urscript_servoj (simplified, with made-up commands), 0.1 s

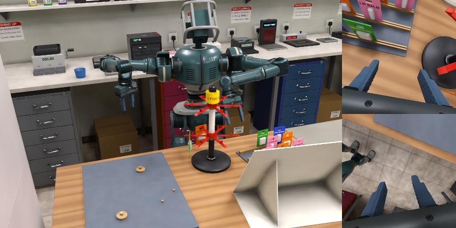R joints 142 79 -128 106 -77 100 161, 379 -422 248, -1 1 -100, 70 -72 -1, 46. L joints 100 33 -104 126 -119 90 -67, 435 124 152, 51 17 -85, 31 -95 0, 73. Torso joints 488. Base. Camera 1918 -321 907, -90 7 -42, 9 100 -3
right: servoj([2.4806, 1.3817, -2.2397, 1.8528, -1.3490, 1.7527, 2.8054])
right: rq_move(148)
left: servoj([1.7376, 0.5841, -1.8141, 2.1964, -2.0711, 1.5750, -1.1779])
left: rq_move(86)
set_torso([0.488])
set_base([0.000, 0.000, 0.0000])

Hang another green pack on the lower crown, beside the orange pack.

left: servoj([1.7510, 0.7537, -1.8408, 2.1982, -2.1023, 1.4994, -1.3238])
